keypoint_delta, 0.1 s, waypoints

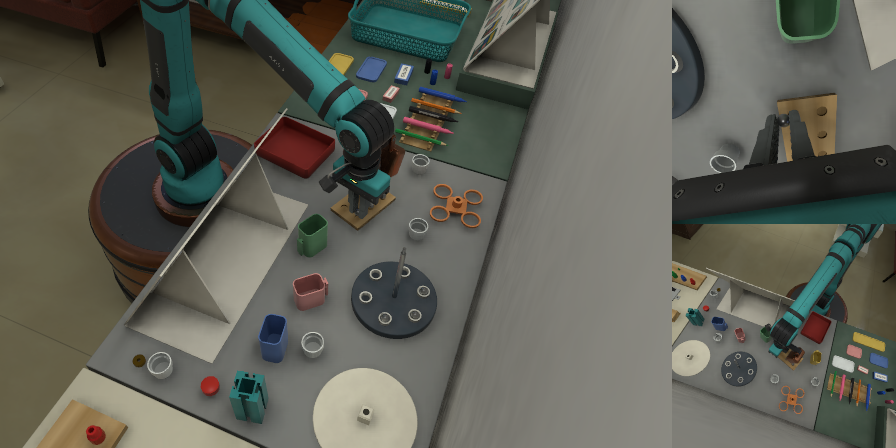R 72 872 748, 1 100 0, -78 1 63, 14. Base. Camera 932, 2 78 63, 100 -3 0

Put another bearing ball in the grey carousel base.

R493471382491500511515499495 B500500500
